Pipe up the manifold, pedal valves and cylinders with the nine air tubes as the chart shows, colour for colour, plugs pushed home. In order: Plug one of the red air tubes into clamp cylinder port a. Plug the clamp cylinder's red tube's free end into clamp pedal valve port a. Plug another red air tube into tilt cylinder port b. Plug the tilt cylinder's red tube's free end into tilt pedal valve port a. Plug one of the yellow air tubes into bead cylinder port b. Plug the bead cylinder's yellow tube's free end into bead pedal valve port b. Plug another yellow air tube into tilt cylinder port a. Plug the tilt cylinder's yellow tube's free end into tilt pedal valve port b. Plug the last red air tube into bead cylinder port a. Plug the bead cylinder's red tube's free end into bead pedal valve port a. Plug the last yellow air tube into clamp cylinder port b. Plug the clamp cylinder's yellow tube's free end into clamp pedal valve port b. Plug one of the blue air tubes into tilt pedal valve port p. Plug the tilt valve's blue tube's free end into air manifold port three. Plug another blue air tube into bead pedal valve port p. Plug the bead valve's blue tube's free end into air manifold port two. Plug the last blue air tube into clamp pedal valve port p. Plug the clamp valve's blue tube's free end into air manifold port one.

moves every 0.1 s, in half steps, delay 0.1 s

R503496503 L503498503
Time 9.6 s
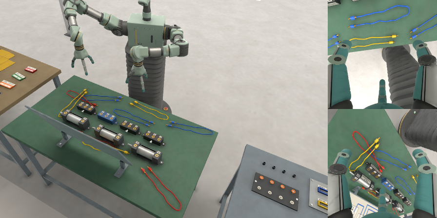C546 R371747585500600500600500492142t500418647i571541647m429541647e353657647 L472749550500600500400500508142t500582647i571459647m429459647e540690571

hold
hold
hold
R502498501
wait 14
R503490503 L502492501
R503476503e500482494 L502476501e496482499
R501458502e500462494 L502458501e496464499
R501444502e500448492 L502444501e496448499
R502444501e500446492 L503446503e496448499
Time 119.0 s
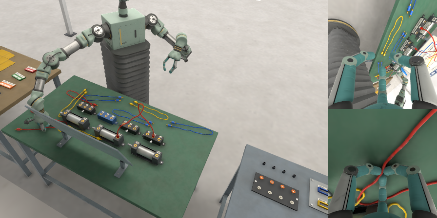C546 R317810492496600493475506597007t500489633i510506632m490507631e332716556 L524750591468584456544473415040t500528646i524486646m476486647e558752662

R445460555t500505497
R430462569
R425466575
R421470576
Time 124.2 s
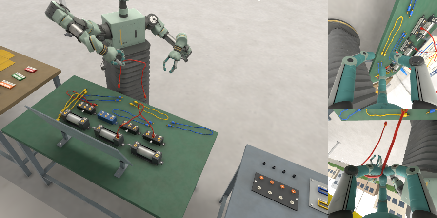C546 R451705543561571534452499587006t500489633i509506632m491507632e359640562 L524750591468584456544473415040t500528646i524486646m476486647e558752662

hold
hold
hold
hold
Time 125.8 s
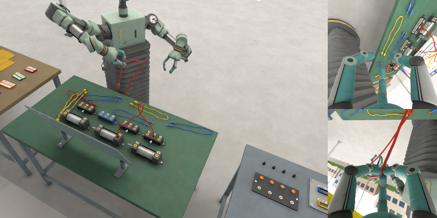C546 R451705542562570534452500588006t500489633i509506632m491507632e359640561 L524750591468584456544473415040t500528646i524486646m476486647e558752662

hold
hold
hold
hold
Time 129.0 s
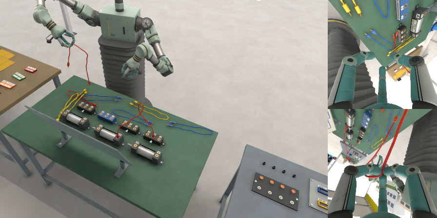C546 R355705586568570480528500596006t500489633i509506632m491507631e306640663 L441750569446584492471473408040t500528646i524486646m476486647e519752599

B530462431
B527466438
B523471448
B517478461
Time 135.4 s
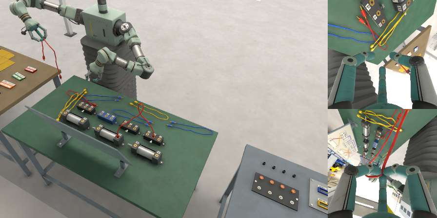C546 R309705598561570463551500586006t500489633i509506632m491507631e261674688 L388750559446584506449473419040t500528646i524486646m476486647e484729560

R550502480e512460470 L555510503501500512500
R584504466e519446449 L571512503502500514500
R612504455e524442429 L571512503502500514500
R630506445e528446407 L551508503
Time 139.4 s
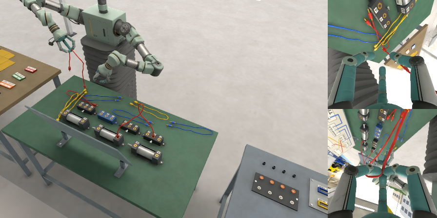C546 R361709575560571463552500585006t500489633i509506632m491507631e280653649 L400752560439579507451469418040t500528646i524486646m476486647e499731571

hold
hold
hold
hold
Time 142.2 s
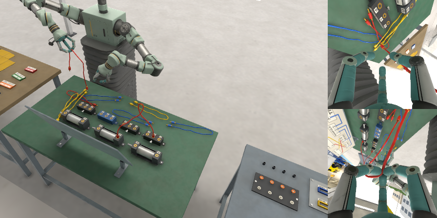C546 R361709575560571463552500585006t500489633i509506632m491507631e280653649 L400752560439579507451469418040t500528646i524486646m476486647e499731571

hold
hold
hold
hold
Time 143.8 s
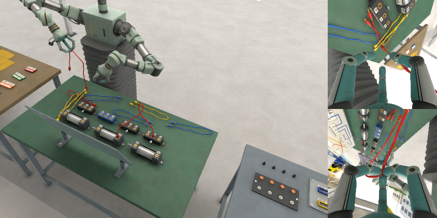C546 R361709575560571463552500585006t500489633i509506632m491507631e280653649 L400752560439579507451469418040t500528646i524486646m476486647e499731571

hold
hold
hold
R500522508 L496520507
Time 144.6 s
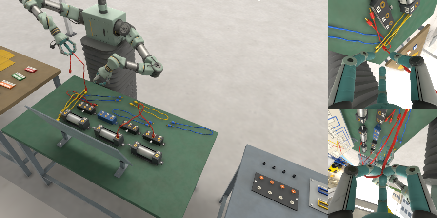C546 R361717576560571463552500585006t500489633i509506632m491507631e280654647 L398760561439579507451469418040t500528646i524486646m476486647e499734572

R500574516e488542478 L481610528
R501556512e489536482 L484594525
R502544508e491534482 L489572520
R502536506e493532483 L494542514
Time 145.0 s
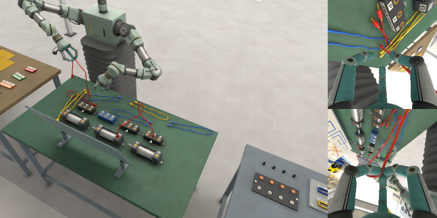C546 R361729578560571463552500585006t500489633i509506632m491507631e278660644 L395778565439579507451470418040t500528646i524486646m476486647e498746578

R501532504e494530485
R499522504
hold
hold
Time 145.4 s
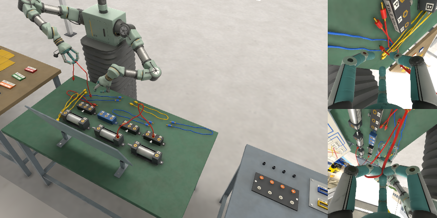C546 R361734578560571463552500585006t500489633i509506632m491507631e277664642 L395782566439579507451469418040t500528646i524486646m476486647e497749581

hold
hold
hold
R501498502 L482516509502500499500
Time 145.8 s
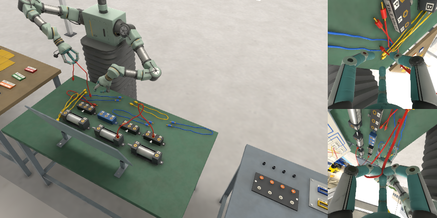C546 R361734578560571463552500585006t500489633i509506632m491507631e277665642 L395782566439579507451469418040t500528646i524486646m476486647e497749581

L463534516505500496500
L442556524509500495500
L433566527509500493500
L433570527507500494500
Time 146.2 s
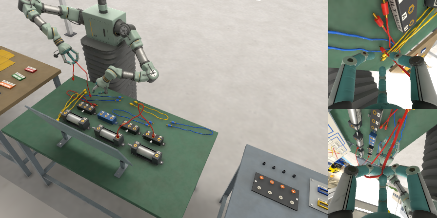C546 R361734578560571463552500585006t500489633i509506632m491507631e277665642 L389788568440580509451473417040t500528646i524486646m476486647e492754580

R501498504 L438568523
L449562518501500498500
L458552514e452544522
L474536509
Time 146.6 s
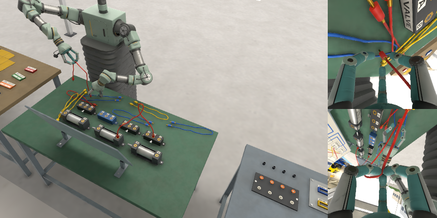C546 R361734578560571463552500585006t500489633i509506632m491507631e277665642 L380799571442581512450476417040t500528646i524486646m476486647e482762582

hold
hold
hold
hold
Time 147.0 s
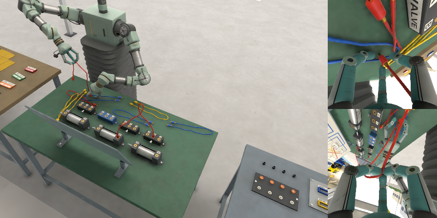C546 R361734578560571463552500585006t500489633i509506632m491507631e277664642 L377802572442581512450476417040t500528646i524486646m476486647e478766584

hold
L497498503t500496500i496503500m505503500
L495500504
Lt500496500i496503500m505503500
Lt500496500i496502500m505503500
Lt500496500i496502500m505503500
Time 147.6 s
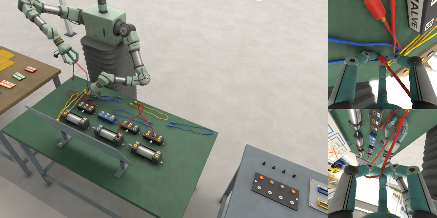C546 R361734578560571463552500585006t500489633i509506632m491507631e277664642 L377802572442581511450476417031t500524646i521488646m480489647e477767584

Lt500496500i496502500m505503500
Lt500496500i496502500m505503500
Lt500496500i496502500m505503500
Lt500496500i496503500m505503499
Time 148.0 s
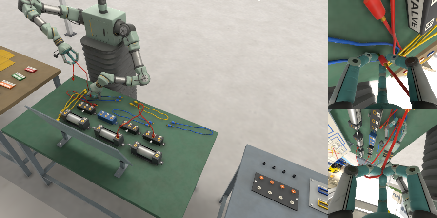C546 R361734578560571463552500585006t500489633i509506632m491507631e277664642 L376803572442581511450476417022t500519646i517490647m485491647e477767584

Lt500496500i496503500m505503499
Lt500496498i494504497m507504496
Lt500485492i481511487m520511487
Lt500476485i470517476m530518475
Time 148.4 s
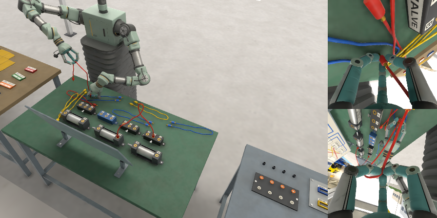C546 R361734578560571463552500585006t500489633i509506632m491507631e277664642 L376802572442581511450476417014t500516647i514492647m488493647e477767584

Lt500474483i469517474m532519472
Lt500475484i471517476m531519473
hold
hold
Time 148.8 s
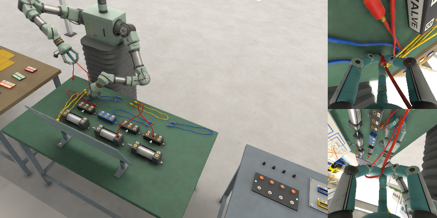C546 R361734578560571463552500585006t500489633i509506632m491507631e277664642 L376803572442581511450476417010t500514645i511493645m491494646e477767584

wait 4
Lm530520473
hold
hold
R480504503494508493500 L504472499496502493500
R459510503486516485500 L507446496494504485500
R448514506482520480500e462524550 L508426492492506479500
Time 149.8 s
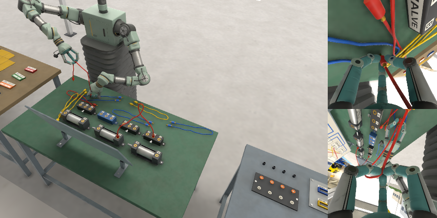C546 R361734578561570462553500585006t500489633i509506632m491507631e277665643 L377802572443581511450476417010t500514645i511494645m491494646e477766584

R448514508482520478500 L505422488492508477500
R451512509482518478500e451566555 L505422486492508477500
R455512508482518480500e453572555 L503426482492508479500
R462508504485516483500e465554545 L500440479493506483500i471516477m529521473
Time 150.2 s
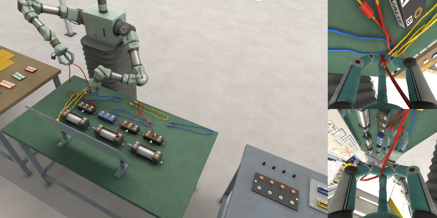C546 R353736577563561451561502580006t500489633i509506632m491507631e270670651 L378792570451587510445478419010t500514645i511494645m491494646e473757573

R472506504488512487500e479532531 L496454476495506489500
R481504505491508490500e489514520 L493466475497504490500
R489504505e494506510 L491472474498504492500
R493500506497502497500e496502507 L491472474498502492500
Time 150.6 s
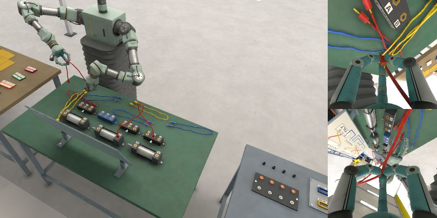C546 R347737577563550441568502574006t500489633i509506632m491507631e265677658 L377783566460591508440481422010t500514645i511493645m490494646e468750565

R495498504e499502502 L491474474498502494500
R497498503e500502500 L489474474498502494500
Re501500498 L488474472496502495500
L490478478496502495500
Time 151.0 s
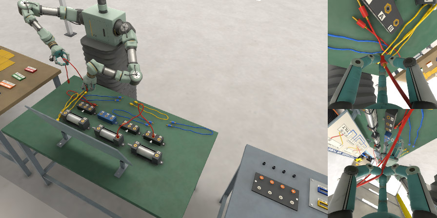C546 R345738578563548439568502573006t500489633i509506632m491507631e264678659 L376779562464593508438482423009t500514645i511493645m490494646e464745561

L494484485
hold
hold
hold
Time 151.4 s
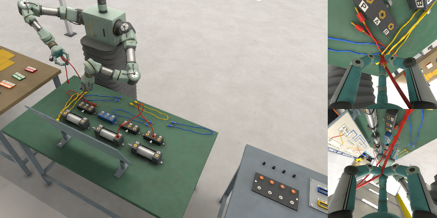C546 R345738578563548439568502573006t500489633i509506632m491507631e264678659 L374777559466594507437483424009t500514645i511493645m490494646e462743559

hold
hold
R502498501
hold
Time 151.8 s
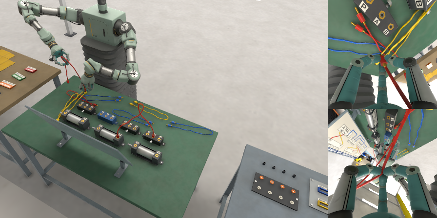C546 R345738578563548439568502573006t500489633i509506632m491507631e264678659 L374777559466594507437483424009t500514645i511493645m490494646e461742559

R504496501
Li472517477m529522472
hold
hold
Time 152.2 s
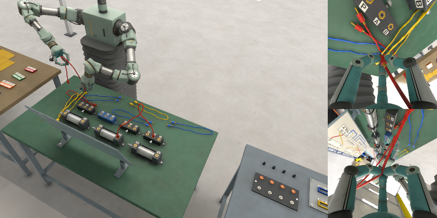C546 R346738578563548439568502573006t500489633i509506632m491507631e265678659 L374777559466594507437483424009t500514645i511493645m490494646e461742559

R499498502499502498500 L493498483
L485496467
R499498502 L483496467
L488496478
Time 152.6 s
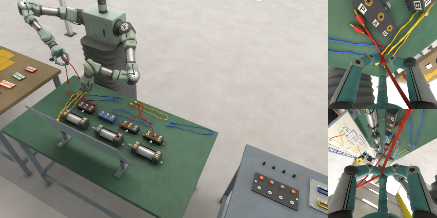C546 R345738578563548439569502573006t500489633i509506632m491507631e264678659 L374777556466594507437483424009t500514645i510494645m490495646e460742559

Lt499475484i473517478
hold
L502498501500500500500
hold
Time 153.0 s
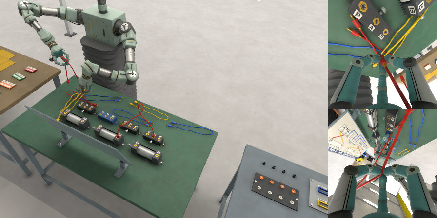C546 R345738578563547439569501572006t500489633i509506632m491507631e264679659 L372777554466594507437483424009t500514645i510494645m490495646e459742558

hold
hold
R499496502 L491496482
L482496466
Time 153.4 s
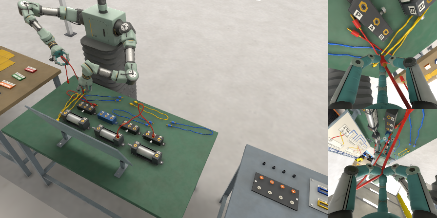C546 R345738578563547439569501572006t500489633i509506632m491507631e264679659 L372777554466594507437483424009t500514645i510494645m490495646e459742558

L482494466
R501498502
hold
Lt499475484i474517479m530521472
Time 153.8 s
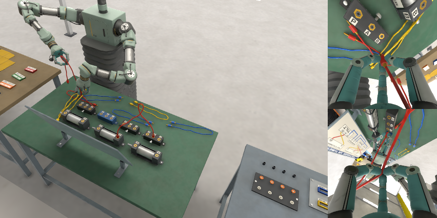C546 R345737578563547439569501572006t500489633i509506632m491507631e264678660 L369777549466594507437483424009t500514645i510494645m490495646e456741557

hold
hold
hold
hold
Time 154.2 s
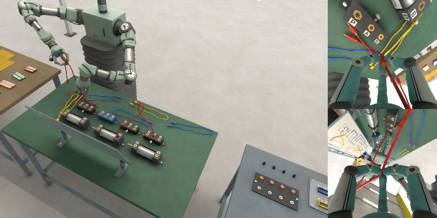C546 R345737578563547439569501572006t500489633i509506632m491507631e264678660 L369776549466594507437483424009t500514645i511494645m490495646e456741557

L502498501
hold
hold
L502496501
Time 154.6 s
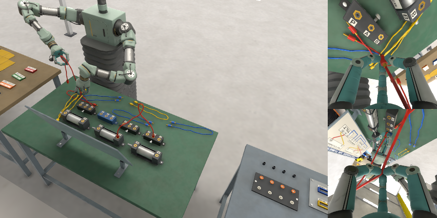C546 R345738578563547439569501572006t500489633i509506632m491507631e264678660 L369777549466594507437483424009t500514645i511494645m490495646e456741557

L505496488
L511494466499502498500
L499492436e476492494
L471494409e439488490
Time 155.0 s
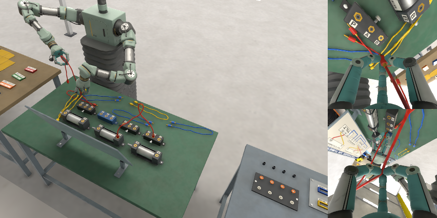C546 R345737578563547439569501572006t500489633i509506632m491507631e264678660 L370776547466594507437483424009t500514645i511494645m490495646e456741557

L439496390t499475484i475516480m530522472e400486490
L416496378
L413498379
L415500389
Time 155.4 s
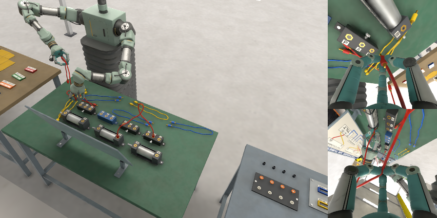C546 R345738578563547439569501572006t500489633i509506632m491507631e264678660 L363776530467594508436484425009t500514645i511494645m490495646e444738555

L430510418
L448522454t499475483
Rm503497498 L467526484
hold
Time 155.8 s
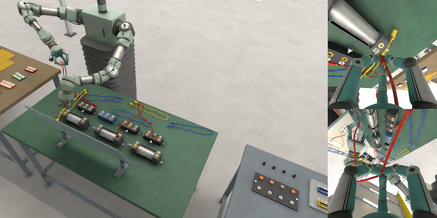C546 R345738578563547439569501572006t500489633i509506632m491507631e264678660 L352777516467594509436485425009t500514645i511494645m490495646e424732555

hold
hold
hold
hold
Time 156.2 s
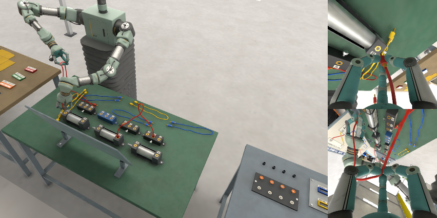C546 R345737578563547439569501572006t500489633i509506632m491506631e264678660 L349780515467594507436484425009t500514645i511494645m490495646e422732556

hold
Lt499475484i475516481m530522471
hold
hold
L505496503
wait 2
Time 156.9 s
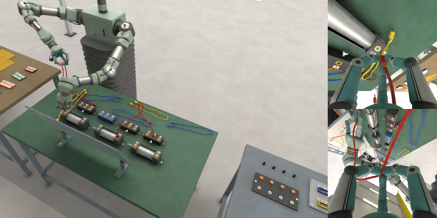C546 R345738578563547439569501572006t500489633i509506632m491506631e264678660 L348780515467594507436484425010t500514645i511494645m490495646e422733556

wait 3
Lt499475484i476516481
Lt499475484
Lt499475484
Lt499475484
Lt499475484
Lt499475484
Lt499475484m531522470
Lt499475484
Lt499475484
L503498503t499475484
L504508499503500497500t499475484
L505522496507500494500t499475484
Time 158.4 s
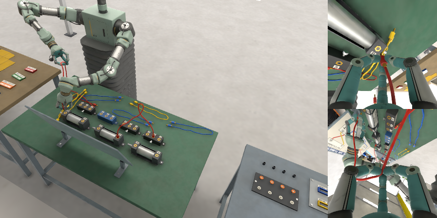C546 R345738578563547439569501572006t500489633i509506632m491506631e264678660 L349780515467594507436484425010t500514645i511494645m490495646e422733556

L505528495507500494500t499475484i476516482
L506526498t499475484
L504520501501500498500t499475484
L505516503t499475484
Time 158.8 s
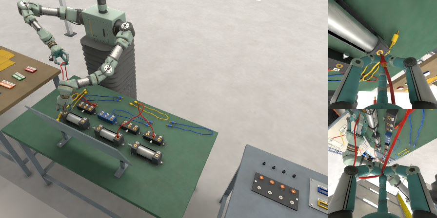C546 R345738578563547439569501572006t500489633i509506632m491506631e264678660 L349784514470595510436488424010t500514645i511494645m490495646e418732557

L505512503t499475484
L505510503t498475484
Lt498475484
L504504501t498475484i477516482
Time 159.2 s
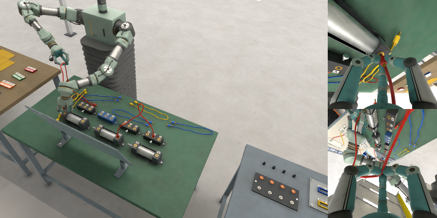C546 R345737578563547439569501572006t500489633i509506632m491506631e264678660 L349787514470595511436488424010t500514645i511494645m490495646e417732558

Lt498475484
Lt498475484
Lt498475484m530522471
Lt498475484
